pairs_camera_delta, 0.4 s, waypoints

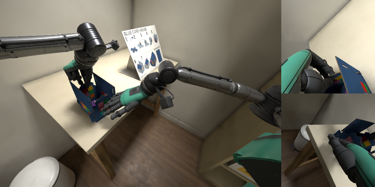R -43 87 408, -9 74 66, -100 -3 -9, 29, tips 55 104 74, 26 141 100, 4 153 102, -15 143 99, -39 123 85. L -233 -39 436, -14 78 61, 83 43 -36, 0, tips 15 -41 124, 24 -52 125, 5 -54 125, -10 -43 56, -22 -42 51. Base. Camera 1229, 8 -74 -66

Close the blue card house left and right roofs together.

R: position x=+15 y=+2 z=-1 rotation rx=-0.1 ry=+0.2 rz=-0.2 grip=+1 thumb thumb_x=+0 thumb_y=+0 thumb_z=+0 index index_x=+1 index_y=+2 index_z=-3 middle middle_x=+1 middle_y=+0 middle_z=-1 ring ring_x=-4 ring_y=+3 ring_z=-4 little little_x=-1 little_y=-1 little_z=+1 | L: position x=+1 y=+4 z=+3 rotation rx=-0.4 ry=+0.2 rz=-0.1 grip=+1 thumb thumb_x=+3 thumb_y=-18 thumb_z=-8 index index_x=-3 index_y=+11 index_z=-5 middle middle_x=+0 middle_y=+9 middle_z=-4 ring ring_x=+0 ring_y=+1 ring_z=+0 little little_x=+0 little_y=+0 little_z=+0 | base forward=+0 left=+0 turn_left=+0.0
